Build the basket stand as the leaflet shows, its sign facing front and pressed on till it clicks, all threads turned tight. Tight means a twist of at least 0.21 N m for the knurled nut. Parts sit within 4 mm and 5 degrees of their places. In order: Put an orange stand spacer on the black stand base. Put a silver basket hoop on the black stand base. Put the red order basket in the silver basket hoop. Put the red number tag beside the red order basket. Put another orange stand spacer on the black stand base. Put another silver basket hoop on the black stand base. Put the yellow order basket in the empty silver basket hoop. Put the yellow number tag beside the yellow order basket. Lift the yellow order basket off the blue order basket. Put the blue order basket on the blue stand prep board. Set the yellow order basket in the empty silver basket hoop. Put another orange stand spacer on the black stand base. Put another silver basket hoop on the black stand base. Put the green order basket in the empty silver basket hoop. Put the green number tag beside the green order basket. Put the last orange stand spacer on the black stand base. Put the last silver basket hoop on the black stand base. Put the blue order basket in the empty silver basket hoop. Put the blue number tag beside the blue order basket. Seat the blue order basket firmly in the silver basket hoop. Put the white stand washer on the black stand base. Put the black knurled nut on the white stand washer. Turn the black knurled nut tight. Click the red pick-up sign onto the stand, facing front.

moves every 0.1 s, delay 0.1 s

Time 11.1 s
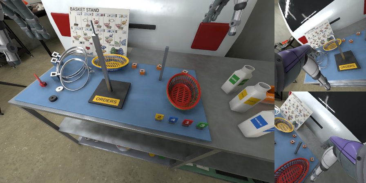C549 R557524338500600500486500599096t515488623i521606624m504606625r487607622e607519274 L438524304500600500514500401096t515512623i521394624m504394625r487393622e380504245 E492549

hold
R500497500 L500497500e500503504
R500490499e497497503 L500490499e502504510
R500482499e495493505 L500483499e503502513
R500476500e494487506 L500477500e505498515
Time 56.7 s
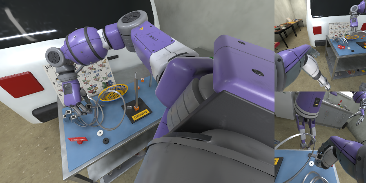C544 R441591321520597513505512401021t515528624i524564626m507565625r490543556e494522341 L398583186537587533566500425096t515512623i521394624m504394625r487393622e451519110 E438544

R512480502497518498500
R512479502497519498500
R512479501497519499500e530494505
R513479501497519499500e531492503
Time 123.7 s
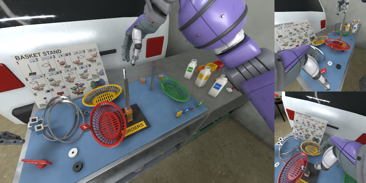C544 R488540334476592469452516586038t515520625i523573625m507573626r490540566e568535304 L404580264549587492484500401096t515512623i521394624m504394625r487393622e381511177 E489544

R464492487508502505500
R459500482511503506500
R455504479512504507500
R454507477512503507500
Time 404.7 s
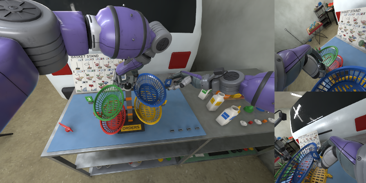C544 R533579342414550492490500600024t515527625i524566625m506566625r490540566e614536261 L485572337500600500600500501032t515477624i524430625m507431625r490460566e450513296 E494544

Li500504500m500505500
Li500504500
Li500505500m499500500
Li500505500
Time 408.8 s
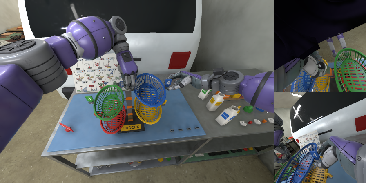C544 R533579343414550492490500600024t515527625i524566625m506566625r490540566e614537262 L484573337500600500449500586024t515473624i525436625m507433626r490457556e441528298 E494544

Lt500501500i500499500m499499500
Lt500502499i499499499m499499499
Lt500503500i499499500m500498500
Lt499505500i499494499m500495499r500501503
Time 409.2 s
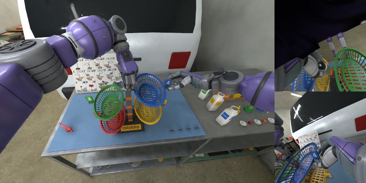C544 R533579343414550492490500600024t515527625i524566625m506566625r490540566e614536261 L484572337500600500449500586029t516475624i525432626m506430626r490457556e441527297 E494544

Li499493500r500502506
Li499493499m500498499r500502508
Li500498500
L500500500500491500500i500501500r500501504
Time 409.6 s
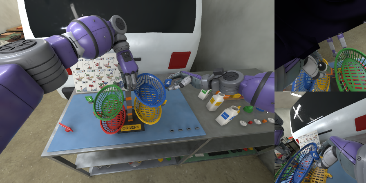C544 R533579343414550492490500600024t515527625i524566625m506566625r490540566e614536261 L485572337500600500449500586039t515479624i524425625m506426625r490459562e441527297 E494544

L500501500500471500500r500500503e462501495
L499501500500453500500
L498499500500446499500r500500501e438497482
L499498500500446499500
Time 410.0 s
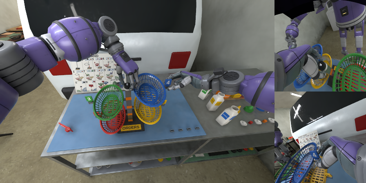C544 R533579342414550492490500600024t515527625i524566625m506566625r490540566e614536261 L485573337499600500414499552038t515480624i524427625m506427625r490460566e427528295 E494544

L500499500500445499500
L500501499500448499500e463480478
L500499499501454498500e476469482
L500499499501457499500
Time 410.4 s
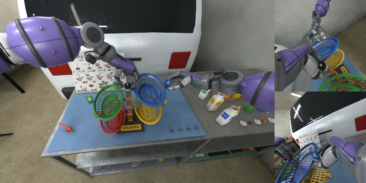C544 R533579343414550492490500600024t515527625i524566625m506566625r490540566e614536261 L484573337499600500403499474038t515480624i524427625m506427625r490460566e407522286 E494544

L500500500500461499500
L501499500500461499500e505467493
L500500499500463500500e509480499
L500500500500458500500e510499506
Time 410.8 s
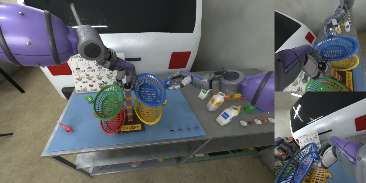C544 R533579342414550492490500600024t515527625i524566625m506566625r490540566e614536261 L485572337500600500433500425038t515480624i524427625m506427625r490460566e405508281 E494544

L500501501500452500500e514508512
L501500501500448500500
L501499500500445500500
L501499500501445501500e545492517
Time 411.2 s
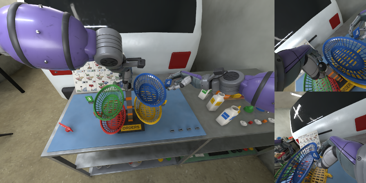C544 R533579343414550492490500600024t515527625i524566625m506566625r490540566e615536261 L485572337501600499501499400038t515480624i524427625m506427625r490460566e412508286 E494544

L500500500500446501500
L500500500499446501500e548499513
L500501499499445501500e550499510
L501500500500446501500
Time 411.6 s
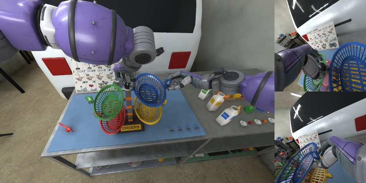C544 R533579343414550492490500600024t515527625i524566625m506566625r490540566e614536261 L484572337501600500574499432038t515480624i524427625m506427625r490460566e432506292 E494544

L501500499499446501500e541511506
L501500499499460501500
L500500499500482501500
L500500499500497500500
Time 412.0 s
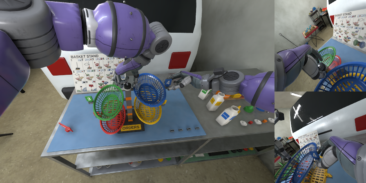C544 R533579342414550492490500600024t515527625i524566625m506566625r490540566e614536261 L485572337500600500600500492038t515480624i524427625m506427625r490460566e449509295 E494544

hold
hold
Lt500496500i500504500m500504500
hold
Li500504500m500504500
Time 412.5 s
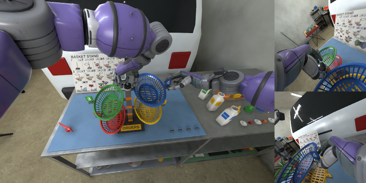C544 R533579343414550492490500600024t515527625i524566625m506566625r490540566e614536261 L485572337500600500600500492037t515479624i524427625m506427625r490460566e449510295 E494544

Lt500497500i500504500m500504500
Lt500501500i500504500m500504500
Li500504500m500504500
Li500505500m500501500
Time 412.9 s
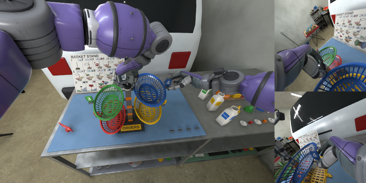C544 R533579343414550492490500600024t515527625i524566625m506566625r490540566e614536261 L485572337500600500600500492029t515476624i524433625m506433625r490460566e449510295 E494544

Li500505500m500499500
Lt500499500i499500500m500501500
Lt500493499i499502499m500504499r500500499
Lt501489498i499504498m500505498r500500497
Lt500492499i500504499m500504499
L500500500500513500500t501491499i500505499m500504499r500500497e494490497
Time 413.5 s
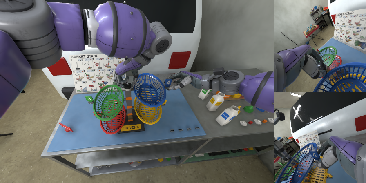C544 R533579343414550492490500600024t515527625i524566625m506566625r490540566e614536261 L485572337500600500600500492026t515476624i523435625m506434625r490460565e449510295 E494544

L500500500500533500500t501490498m500505499r500500497e482481494
L499500500500546500500t501489497i499506498m500506498
L499500500500550500500t500488497i499507498m500507498r500500497
L500500501500551500500t499486496m500507497r500499497
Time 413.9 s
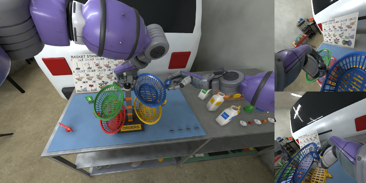C544 R533579343414550492490500600024t515527625i524566625m506566625r490540566e614536261 L485572337500600500592500461025t516475624i524436625m506434625r490460561e442504293 E494544

L500500501500551499500t499484496i499508498
L499500500500551499500t499483496m500507497r500499498
L499500500500549500500t500482495i498509497m500509497r500499498e457504486
L499500500500549500500
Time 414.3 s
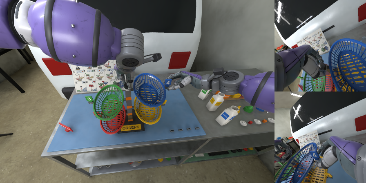C544 R533579343414550492490500600024t515527625i524566625m506566625r490540566e614536261 L485572337500600500529500404024t516475624i524436625m506435625r490459558e423504289 E494544

L499500500500551500500
L498500500500548499500m499509497r500499499e468512486
L498500501499544499500
L498500501499541499500
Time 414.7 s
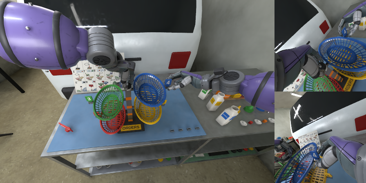C544 R533579342414550492490500600024t515527625i524566625m506566625r490540566e614536261 L485572336499600500457500409024t517474624i524436625m507435625r490458556e408507283 E494544

L498500501500538499500
L498500502500538499500t498484495i499511497e498519504
L498500502500541500500
L498500502499543500500
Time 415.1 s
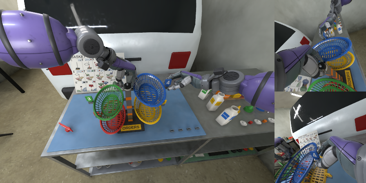C544 R533579343414550492490500600024t515527625i524566625m506566625r490540566e614536261 L485572336500600500414500449024t517474624i524436625m506435625r490457556e404515283 E494544

L498500502499546500500
L498500502499548500500e532518520
L498500502499550500500
L499500502499550500500
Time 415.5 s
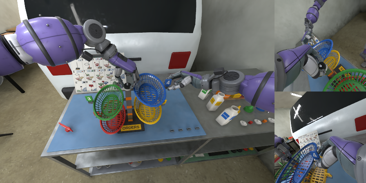C544 R533579342414550492490500600024t515527625i524566625m506566625r490540566e614536261 L485572336500600500401500516024t517474624i525435625m506435625r490457556e413525289 E494544

L499500502499550500500t497484496m500510496e558501518
L499500502500551501500
L499500501500542501500
L500500501499524501500
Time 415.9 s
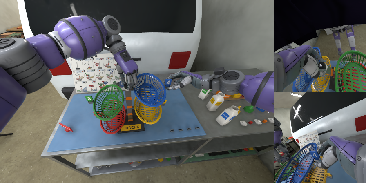C544 R533579342414550492490500600024t515527625i524566625m506566625r490540566e614536261 L485572337501600501439500579024t516473624i525435626m506434625r490457556e435527297 E494544

hold
hold
hold
Lt499491498i498507499m500507498
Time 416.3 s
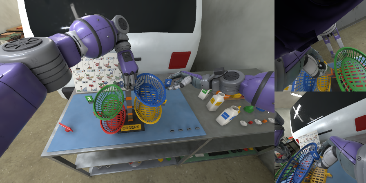C544 R533579342414550492490500600024t515527625i524566625m506566625r490540566e615536261 L485572337500600500457500590024t516473624i525436625m506434625r490457556e444527298 E494544

Lt500498500i500501500m500501500
Lt500501500i500499500m500499500
Lt500501500i500499500m500499500
Lt500502499i500498499m500498499
Lt500503500i500498500m500498500
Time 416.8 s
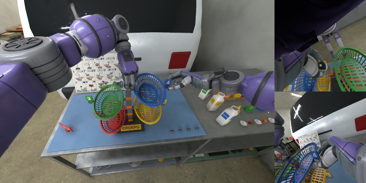C544 R533579342414550492490500600024t515527625i524566625m506566625r490540566e614536261 L485572337500600500457500590028t516475624i525433626m506432626r490457556e444526297 E494544

Lt500505500i500493499m500494499r500501503
L500500500t499503501i499493500r500502506
Li499495500m500497500r500502508
Lt499501500i499499500
